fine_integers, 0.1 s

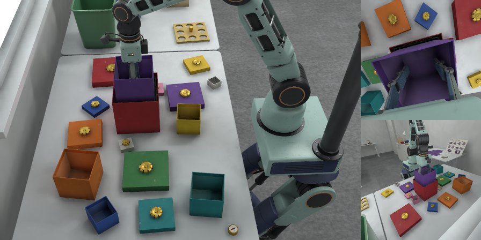R 493 -162 969, 0 0 -100, 2 -100 0, 79. Base. Camera 390 899 1857, -3 -70 -71, -100 5 0
49311,-16156,96895,-31394,-332,45,7877,0,0,0

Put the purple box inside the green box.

49311,-16156,92995,-31395,-333,29,8056,7,-10,1
